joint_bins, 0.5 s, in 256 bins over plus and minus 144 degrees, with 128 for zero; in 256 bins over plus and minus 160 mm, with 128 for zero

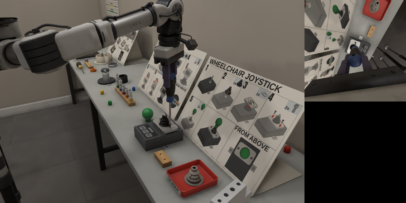R joints 86 99 -81 88 99 -99 -110, 655 -367 235, 0 0 -100, -92 -40 0, 31. Torso joints 653. Base. Camera 172 -988 541, 50 75 -43, 82 -57 -4

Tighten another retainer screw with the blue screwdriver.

129 130 126 129 130 130 180 52 130 128 128 128
